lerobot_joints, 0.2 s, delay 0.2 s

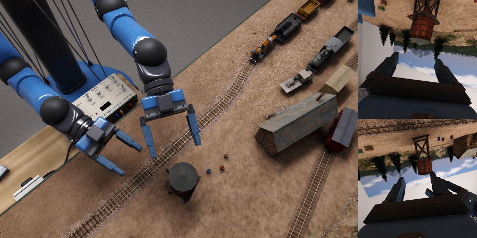R joints -2 24 95 19 -40 -17, 768 -143 121, 95 24 -18, -25 97 0, 65. L joints -17 51 66 14 -48 -13, 845 -55 197, 83 -44 -34, 46 89 0, 94. Torso joints 625. Camera 1006 -211 799, -31 31 -90, 70 72 1
{"right_j1.pos": -2.2, "right_j2.pos": 23.6, "right_j3.pos": 94.7, "right_j4.pos": 18.6, "right_j5.pos": -40.5, "right_j6.pos": -16.8, "right_grip.pos": 69, "left_j1.pos": -16.7, "left_j2.pos": 51.0, "left_j3.pos": 66.2, "left_j4.pos": 13.7, "left_j5.pos": -48.4, "left_j6.pos": -12.8, "left_grip.pos": 100, "t1.pos": 624.7}

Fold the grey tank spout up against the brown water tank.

{"right_j1.pos": -0.1, "right_j2.pos": 21.4, "right_j3.pos": 100.4, "right_j4.pos": 20.3, "right_j5.pos": -44.3, "right_j6.pos": -17.7, "right_grip.pos": 100, "left_j1.pos": -15.9, "left_j2.pos": 47.0, "left_j3.pos": 79.6, "left_j4.pos": 13.1, "left_j5.pos": -57.8, "left_j6.pos": -10.9, "left_grip.pos": 100, "t1.pos": 624.7}
